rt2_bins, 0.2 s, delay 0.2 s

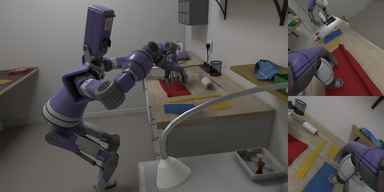R 557 -247 1003, 11 0 -99, 99 2 11, 46, tips 15 16 124, 21 77 125, 4 78 125, -12 78 122. L 593 44 922, 0 0 -100, -4 100 0, 47, tips 15 -16 124, 21 -78 126, 4 -77 125, -12 -77 121. Base. Camera 367 -1184 1368, 2 91 -40, 100 -6 -8

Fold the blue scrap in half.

0 128 128 128 128 128 128 131 128 128 128 128 128 128 128 128 128 128 128 128 129 128 116 128 128 129 131 128 128 128 128 128 128 128 128 128 128 128 128 128 128 128
